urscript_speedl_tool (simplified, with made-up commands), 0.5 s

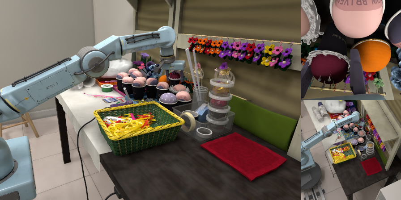R 101 223 906, 18 96 22, -92 9 38, 56. Camera 335, 2 35 94, 100 -5 0

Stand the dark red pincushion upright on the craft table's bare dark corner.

speedl(in_tool([-0.003, 0.004, -0.030, 0.00, 0.00, 0.00]), a=5)
rq_move(59)
